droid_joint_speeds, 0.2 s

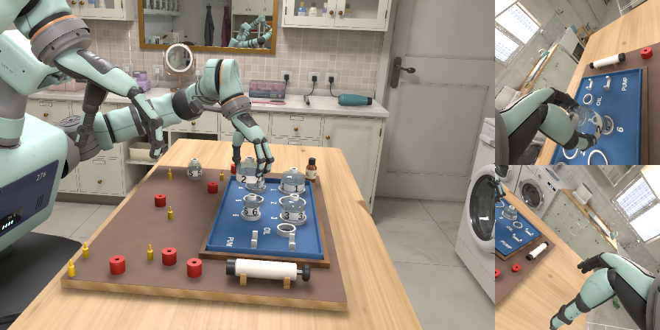R joints 157 86 -89 98 -116 115 -173, 513 -257 276, 0 0 -100, 100 0 0, 81, tips 13 -10 103, 18 89 104, 3 90 105. L joints 115 61 -59 93 115 -94 58, 618 97 132, -1 0 -100, -86 51 0, 46, tips 13 -10 104, 17 -68 105, 3 -68 105. Torso joints 92. Base. Camera 751 -708 425, -16 93 -33, 98 18 4

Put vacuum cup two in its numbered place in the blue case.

[0.00, 0.00, 0.00, 0.00, 0.00, 0.00, 0.00, 0.00, 0.000, 0.000, 0.000, 0.000, 0.000, 0.000, 0.000, 0.000, 0.000, -0.12, -0.09, 0.11, -0.82, 0.00, 0.01, -0.76, 0.62, 0.000, 0.000, 0.000, 0.000, 0.000, 0.000, 0.000, 0.000, 0.000, 0.000, 0.000, 0.000, 0.00]
